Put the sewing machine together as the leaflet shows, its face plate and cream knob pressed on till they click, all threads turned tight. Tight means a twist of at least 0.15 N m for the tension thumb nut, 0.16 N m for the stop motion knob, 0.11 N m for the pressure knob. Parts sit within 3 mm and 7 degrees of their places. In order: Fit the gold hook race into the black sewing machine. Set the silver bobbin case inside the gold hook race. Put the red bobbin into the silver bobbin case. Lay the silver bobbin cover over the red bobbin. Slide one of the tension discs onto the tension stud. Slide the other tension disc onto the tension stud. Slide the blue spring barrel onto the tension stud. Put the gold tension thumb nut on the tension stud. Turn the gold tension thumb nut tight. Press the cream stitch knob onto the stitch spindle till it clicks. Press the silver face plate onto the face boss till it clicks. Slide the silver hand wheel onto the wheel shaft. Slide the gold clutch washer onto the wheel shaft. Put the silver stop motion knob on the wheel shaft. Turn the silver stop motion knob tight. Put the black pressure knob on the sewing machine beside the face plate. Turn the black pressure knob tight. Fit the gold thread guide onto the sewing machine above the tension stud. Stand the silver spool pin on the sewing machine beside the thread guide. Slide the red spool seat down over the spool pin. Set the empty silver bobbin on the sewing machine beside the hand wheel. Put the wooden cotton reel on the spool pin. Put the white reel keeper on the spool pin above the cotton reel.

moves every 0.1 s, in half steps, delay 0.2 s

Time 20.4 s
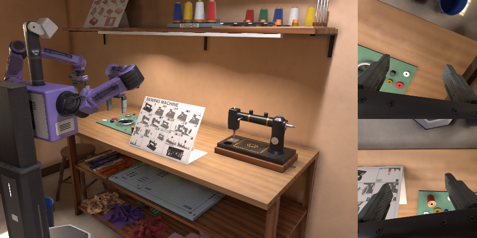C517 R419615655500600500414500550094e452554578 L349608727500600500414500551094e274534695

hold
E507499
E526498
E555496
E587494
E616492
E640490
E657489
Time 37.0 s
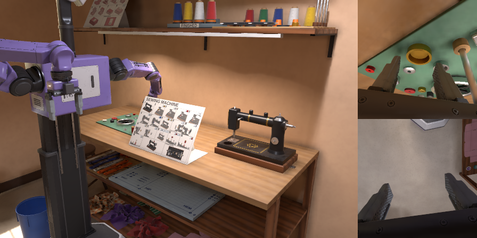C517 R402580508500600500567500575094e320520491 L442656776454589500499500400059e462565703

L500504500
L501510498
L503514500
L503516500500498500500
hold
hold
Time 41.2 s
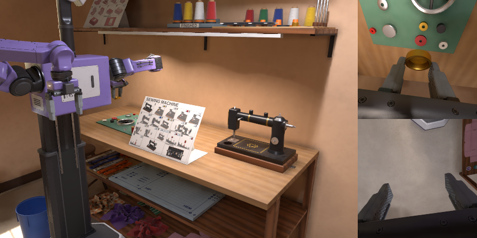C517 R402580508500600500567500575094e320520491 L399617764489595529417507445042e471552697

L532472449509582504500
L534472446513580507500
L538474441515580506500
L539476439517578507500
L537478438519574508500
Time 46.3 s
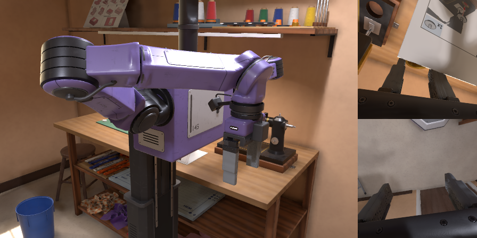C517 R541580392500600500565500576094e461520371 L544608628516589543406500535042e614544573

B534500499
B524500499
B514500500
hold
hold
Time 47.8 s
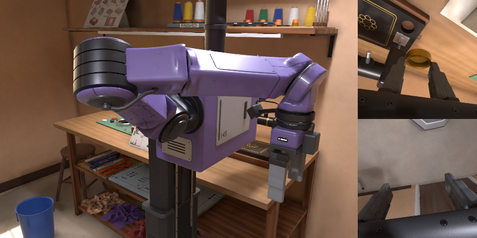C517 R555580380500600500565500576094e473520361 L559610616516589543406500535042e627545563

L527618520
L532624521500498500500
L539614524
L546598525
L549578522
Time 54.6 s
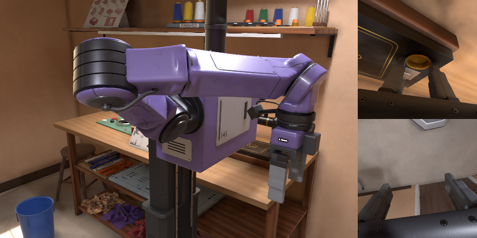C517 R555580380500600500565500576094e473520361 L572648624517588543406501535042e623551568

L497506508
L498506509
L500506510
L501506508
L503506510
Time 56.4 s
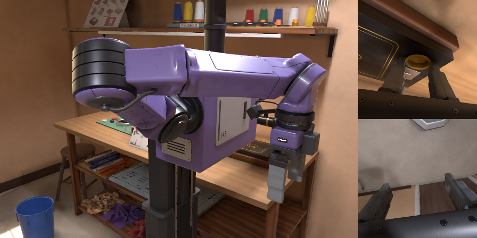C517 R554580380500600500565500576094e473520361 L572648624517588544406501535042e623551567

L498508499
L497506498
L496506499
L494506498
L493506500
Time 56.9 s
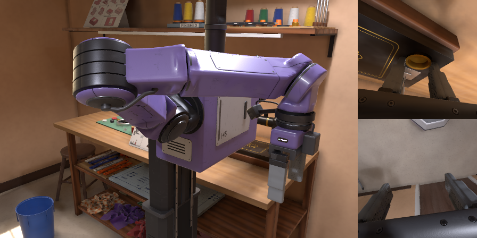C517 R555580380500600500565500576094e473520361 L572648624517588544406501535042e623551567

L490506500
L490506503
L492506507
hold
L494506508
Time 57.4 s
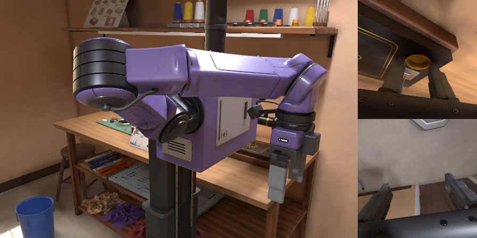C517 R555580380500600500565500576094e473520361 L572648623517588543406501535042e623551568

L493504510
L493506512
L494506515
L496506515
L498504513502498501500
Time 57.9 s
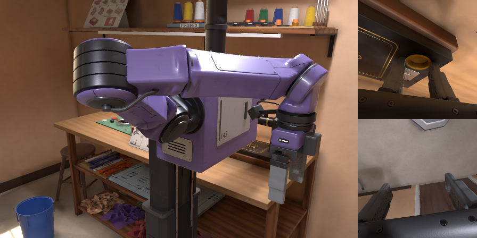C517 R555580379500600500565500576094e473520361 L572648624517589543406501535042e622551568

L498506509502496501500
L499506504
L500506500502494501500
L501504498
L501506496
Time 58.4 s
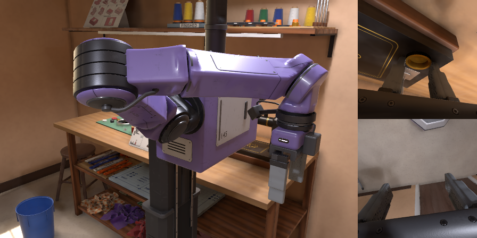C517 R555580380500600500565500576094e473520361 L572648624516589543406501533042e623551567

L502506494502500501500
hold
L502506494
R500500500 L504506495
L504506498
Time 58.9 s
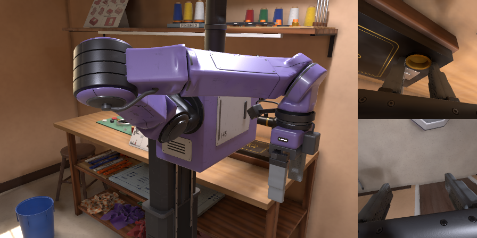C517 R555580380500600500565500576094e473520361 L572648623516588545405500533042e623550567

L502506501
R502500501 L504506501
L507508500
hold
L508506499
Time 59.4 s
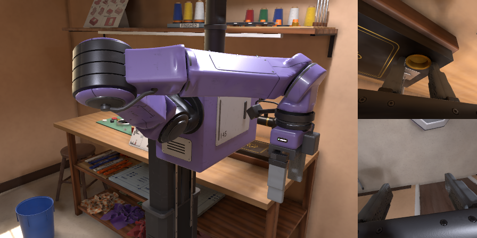C517 R554580380500600500565500576094e473520361 L572648623515588544405500533042e623550567

L511508498
hold
L512508497
L515508494
hold
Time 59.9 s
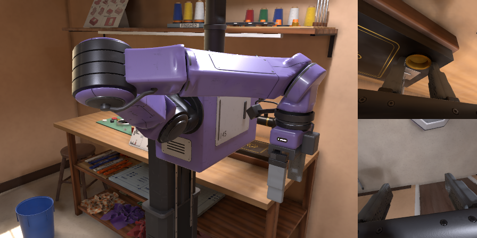C517 R554580380500600500565500576094e473520361 L572648623515588545405499532042e624550566

L514508491
L510508493
L505508494498502499500
L504508495500502500500
L500506497
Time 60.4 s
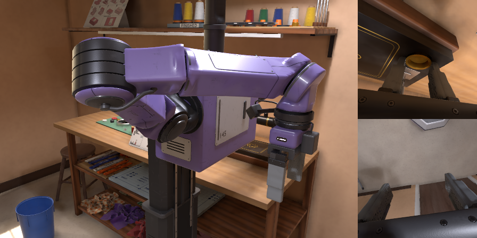C517 R554580380500600500565500576094e473520361 L572648623515588545405499532042e624550566

L498504499499500502500
L497502500497498500500
L496502502
L495504504499496502500
hold
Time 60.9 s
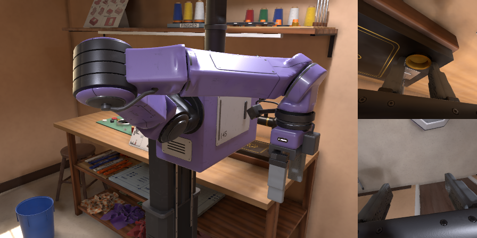C517 R555580380500600500565500576094e473520361 L572648623514588545405499532042e624550566

L493506502
L488506496
hold
hold
L487506500
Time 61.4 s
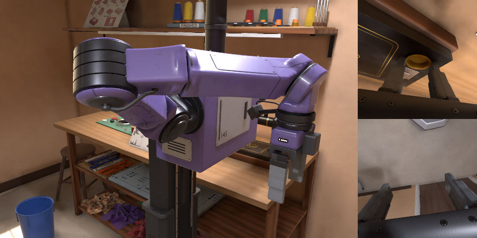C517 R555580380500600500565500576094e473520361 L572648623515588545405500531042e623551567

hold
L484504501
hold
L487504500499500502500
L493504500500498500500
L497504500500498497500
L500502500
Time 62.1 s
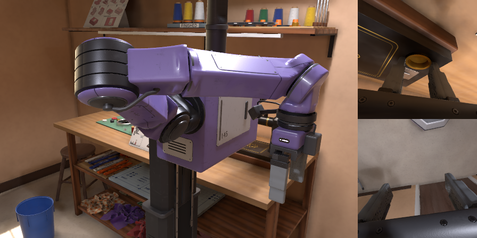C517 R555580380500600500565500576094e473520361 L572648624515588545405500532042e623551567

L503498500
L504496501500500500500
L506498499500502500500
L506502499
L505506496
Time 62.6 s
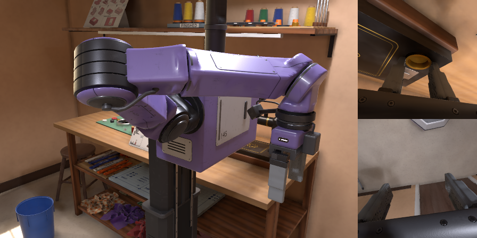C517 R555580380500600500565500576094e473520361 L572648624516588545405501531042e623551567

R498500499 L504508498
L503508500
L503510500
R502500501 L501508498
L504508498
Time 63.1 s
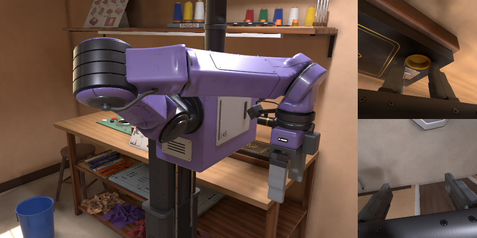C517 R554580380500600500565500576094e473520361 L572648624516588546405501531042e623551567

L508508493
hold
L508506493
hold
hold
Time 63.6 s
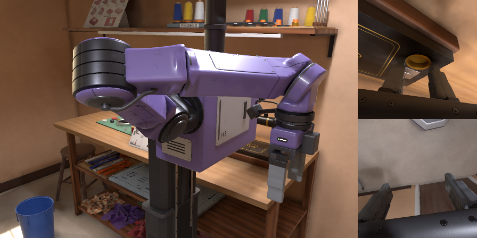C517 R554580380500600500565500576094e473520361 L572648623516587546405501531042e624550567

L508508493
hold
L508506496
hold
L511508496
L512508497
L514508498
L516506499
hold
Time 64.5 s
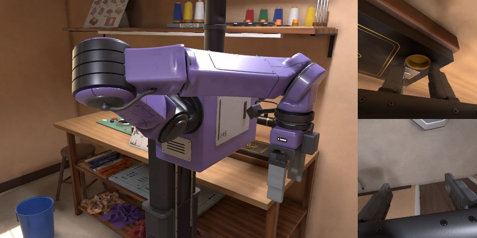C517 R554580380500600500565500576094e473520361 L572648623515587546405500531042e624550567

L513508500
L509508502
L506508502
L502508501
L499508502
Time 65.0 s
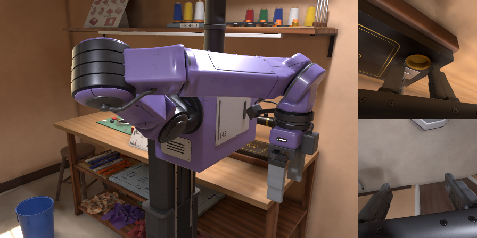C517 R554580380500600500565500576094e473520361 L572648624515588546405500531042e624550567

L498508503498498499500
L496508502
L496508502500496500500
L496506502
R502498504
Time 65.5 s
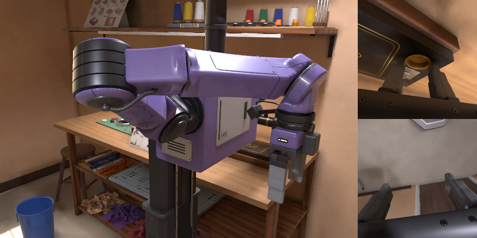C517 R554580379500600500565500576094e473520361 L572648624516588545405501531042e623551567

L498506499
L500506500498502499500
R499500502 L504506498
L503506500498498499500
L501506498498494499500
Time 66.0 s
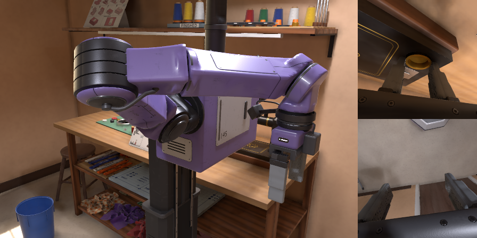C517 R555580380500600500565500576094e473519361 L572648624516587546405501530042e623551567

L502506497
L504506498498498499500
L505506496498504499500
L505506496498506499500
L504506498498504499500
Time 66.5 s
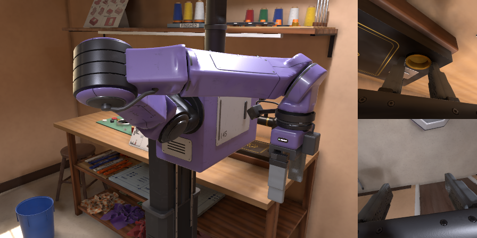C517 R555580380500600500565500576094e473520361 L572648624515588546404501528042e624550567

L503506500498496499500
L502506501498494499500
L502506501498496499500
L503506500500504500500
L502506501500508500500
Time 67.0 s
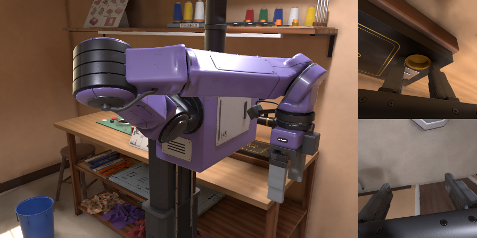C517 R555580380500600500565500576094e473520361 L572648623515588546404501528042e624550567

L503506502498504499500
L502508501498498499500
L502506501498492499500
L503506500500496500500
L504506501498502499500
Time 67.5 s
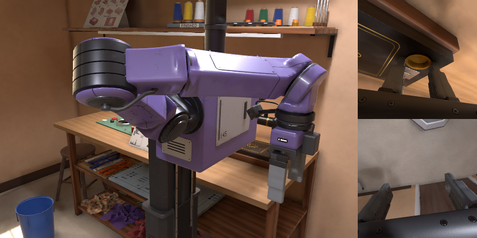C517 R554580380500600500565500576094e473520361 L572648624515588546405501530042e624551567

L503506500498508499500
L504506498498506499500
L504506498500500500500
L501506498498494499500
hold
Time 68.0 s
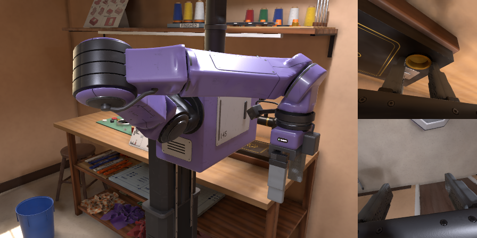C517 R554580380500600500565500576094e473520361 L572648624516588546405501531042e624551567

L502508497
hold
hold
L501498498500502500500
L502494497
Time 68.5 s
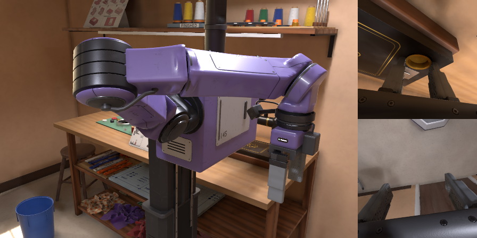C517 R554580380500600500565500576094e473520361 L572648623515588546404501528042e624550566

L502486497498504499500
L502480497
L502478497
L502482497
hold
hold
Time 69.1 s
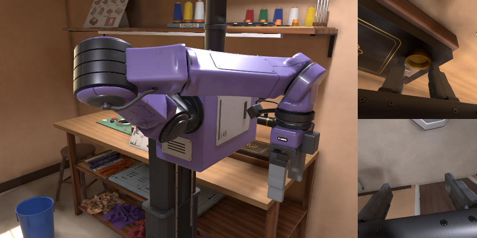C517 R555580380500600500565500576094e473520361 L572646623515588545404501529042e624550566

hold
hold
L502488497500502500500
R501502496 L501492498499504502500
L501494498499508504500
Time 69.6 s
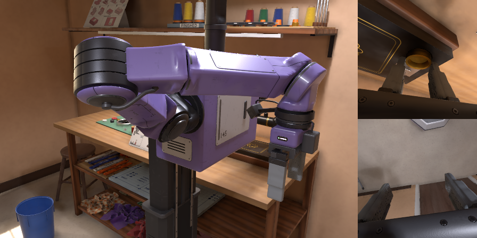C517 R555579381500600500565500576094e473520361 L572646624516588545405502530042e624550566

L501494498499508504500
L501496498
L501498498500504503500
L501502498
L501504498
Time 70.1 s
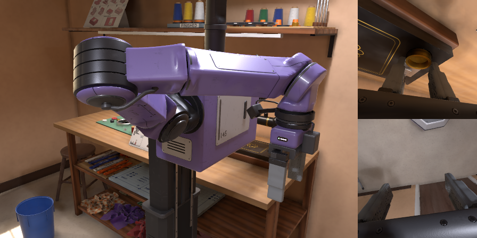C517 R555580380500600500565500576094e473520361 L572646624517588544406501534042e624550566

L501508498
L501508498
L501508498
hold
hold
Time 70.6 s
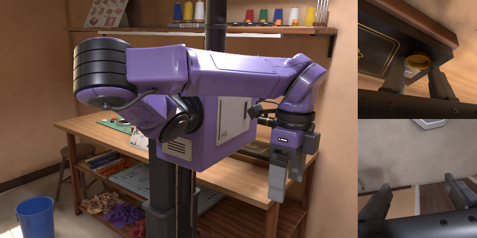C517 R555580380500600500565500576094e473520361 L572647624516588544406499534042e624550566

hold
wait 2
L500502500
hold
L498504499
hold
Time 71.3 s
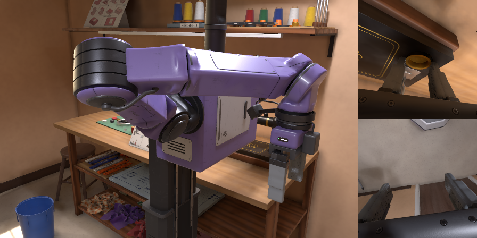C517 R555580380500600500565500576094e473520361 L572648624516588544406500534042e624551567

hold
L501502498
hold
L503504500
hold
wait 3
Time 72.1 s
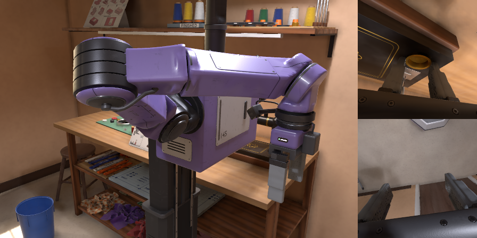C517 R555580380500600500565500576094e473520361 L572648623516588544406500534042e624551567

L502506501
L503506500
hold
L501506498
hold
L500506500
L502506501
hold
L503506502
hold
L504504501
hold
L506506499
hold
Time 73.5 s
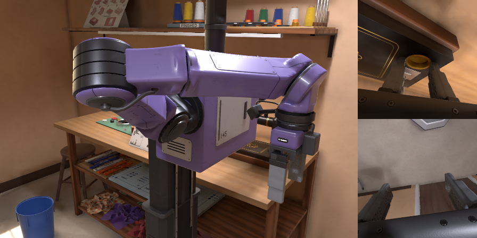C517 R554580380500600500565500576094e473520361 L572648623516588544406500534042e624551567

hold
L505506496
L504506495
L502506497
hold
L500506497
hold
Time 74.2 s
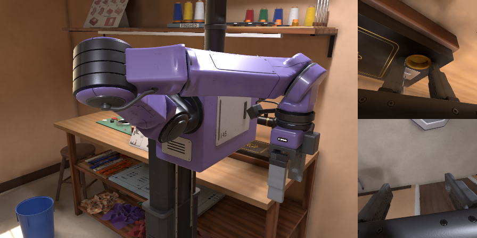C517 R555580380500600500565500576094e473520361 L572648623516588545406500534042e624551567

hold
L498506499
L497506500
L499506502
L500506503
hold
L501506506
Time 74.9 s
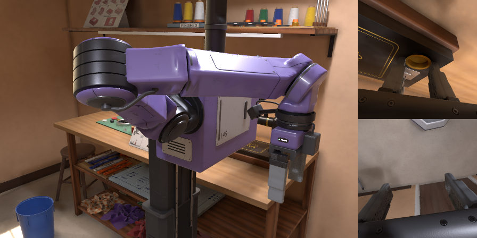C517 R555580380500600500565500576094e473520361 L572648623517588544406500534042e623551567

L502506507
hold
L505506506
L508506503
hold
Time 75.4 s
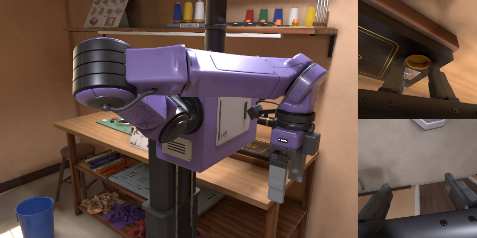C517 R555580380500600500565500576094e473520361 L572648624516588544406500534042e623551567

L507506500
L509506502
L510506500
L510506497
L511506496
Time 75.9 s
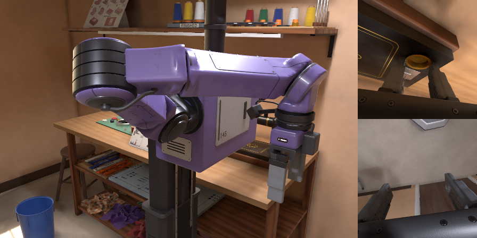C517 R554580380500600500565500576094e473520361 L572648624516588544406500534042e624551567

hold
L508508493
hold
L507508490
L507508488
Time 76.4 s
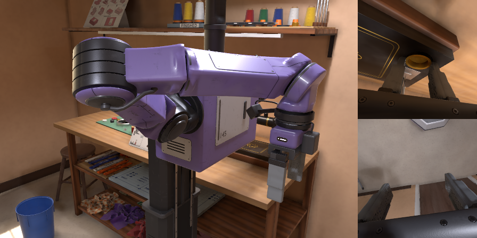C517 R554580380500600500565500576094e473520361 L572648624515588545406499534042e624551566

hold
L503508490
L502508491496500499500
L499506494496498499500
L498506499497496500500
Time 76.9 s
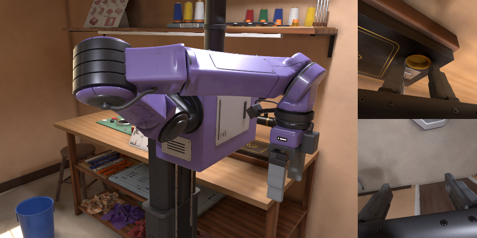C517 R554580380500600500565500576094e473520361 L572648623516588546406499534042e624551566

L498506503497494500500
L498506506497494500500
L497506508
L498506509499496502500
L497506508
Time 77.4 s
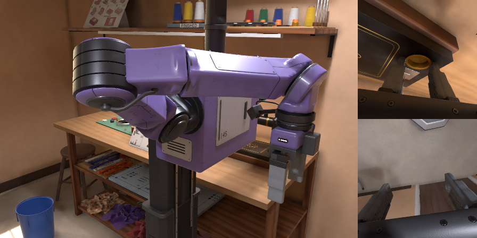C517 R554580379500600500565500576094e473520361 L572648623515588545405500531042e624551567

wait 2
L498506503
L496506505
L495506506
L492506507
L491504508
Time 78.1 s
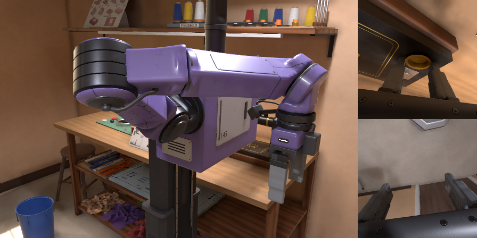C517 R555580380500600500565500576094e473520361 L572648624515588544405501530042e624551567

L493504510
L492504511
L489506514
L490504513502500501500
L496504509
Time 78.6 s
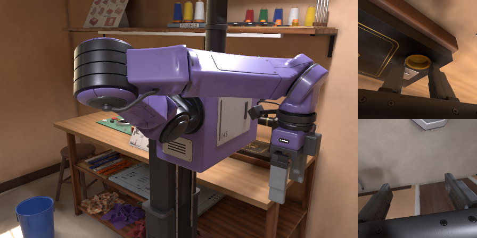C517 R555580379500600500565500576094e473520361 L572648624515589544405501530042e623551567

L498504506500500500500
L499504504
L502502501
L503498500
L504498498
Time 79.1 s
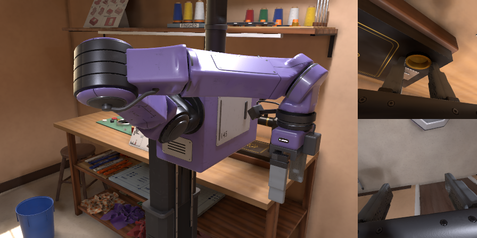C517 R555580380500600500565500576094e473520361 L572648624515589544405501530042e623551567

L505500496
L504502495
L504504495
L502506497
L502508497498500499500
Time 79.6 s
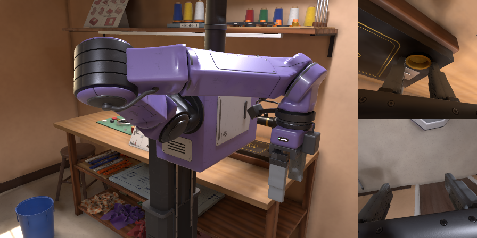C517 R555580380500600500565500576094e473520361 L572648624514589544404501530042e624551566

hold
L501508498
L507508500
L512506501
L516506499
L516506499498500499500
L517508498
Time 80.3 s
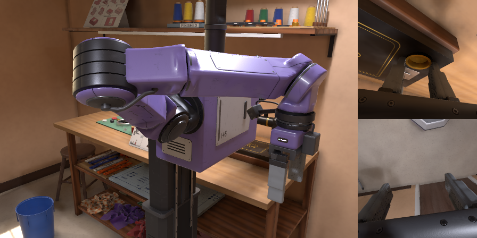C517 R554580380500600500565500576094e473520361 L572648624514589544404501529042e624550566

hold
L513508500498500499500
L508508499
L506508499499502502500
L503506500
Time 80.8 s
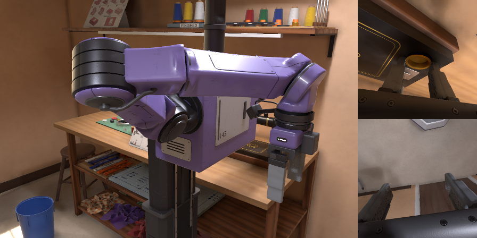C517 R554580380500600500565500576094e473520361 L572648624513589544404500529042e625550566

L500504500
L499502502499500502500
L496502502
L495504504499498502500
L495504504500498500500
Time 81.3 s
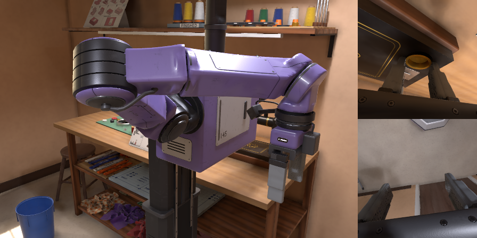C517 R555580380500600500565500576094e473520361 L572648624513589544404499529042e625550566

L488506506
L490506507
L495504506
L496504505
hold
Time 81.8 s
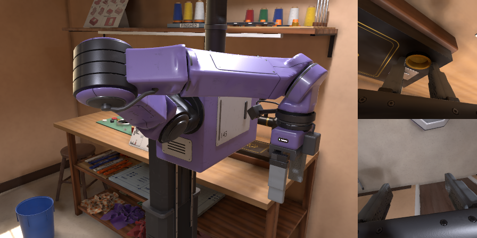C517 R555580379500600500565500576094e473520361 L572648624514589544404500529042e624551566

L497504508
L498504506
L499504504
L500506503
hold
L500504503
